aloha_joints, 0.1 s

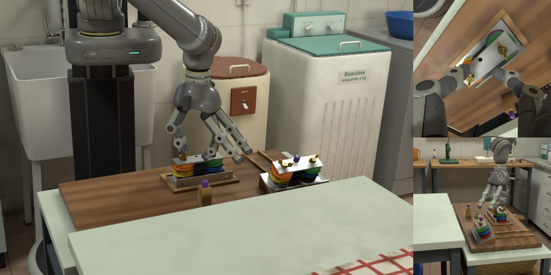R joints 18 58 55 96 -75 68 -14, 604 192 907, 0 -1 -100, 60 80 -1, 37, tips 0 -33 177, 30 124 157, 0 27 178, -30 124 158. Torso joints 809. Camera 1827 -80 1439, -90 22 -37, 23 97 3
[0.319, 1.017, 0.959, 1.683, -1.303, 1.179, -0.247, 0.24, 0.000, -0.033, 0.177, 0.030, 0.124, 0.157, 0.000, 0.027, 0.178, -0.030, 0.124, 0.158, 0.809]

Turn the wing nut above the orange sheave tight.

[0.274, 1.042, 0.946, 1.609, -1.297, 1.207, -0.278, 0.24, 0.000, -0.031, 0.176, 0.030, 0.124, 0.157, 0.000, 0.027, 0.178, -0.030, 0.125, 0.157, 0.809]
